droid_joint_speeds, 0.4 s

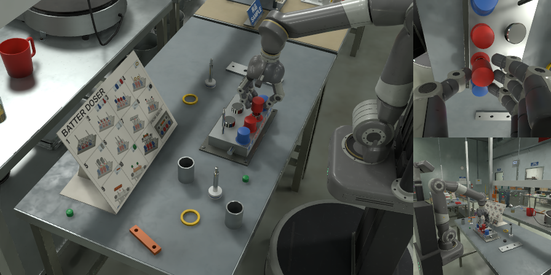R joints -1 -11 -7 125 -22 71 -13, 420 -46 945, 9 -2 -100, 97 -21 9, 35, tips 0 -30 176, 30 24 178, 0 29 179, -30 23 178. Torso joints 574. Base. Camera 352 1274 2017, 13 -71 -69, -98 -20 3

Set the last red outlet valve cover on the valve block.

[0.00, 0.06, 0.00, 0.02, 0.02, -0.05, 0.01, 0.87, 0.000, 0.000, 0.000, 0.000, 0.000, 0.000, 0.000, 0.000, 0.000, 0.000, 0.000, 0.000, 0.000, 0.000, 0.000, 0.000]
